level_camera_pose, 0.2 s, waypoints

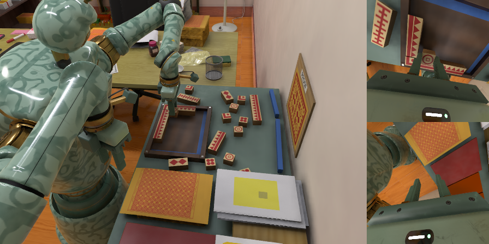R -190 470 392, 0 100 -1, 87 0 -49, 39. L -78 648 781, 0 100 1, -17 1 -99, 30. Base. Camera 1511, -4 68 74, 100 6 0
R453617348500600499587500451039 L481662445500600501483501401030 B500500500

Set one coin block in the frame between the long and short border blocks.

L481666445500600500483500401000
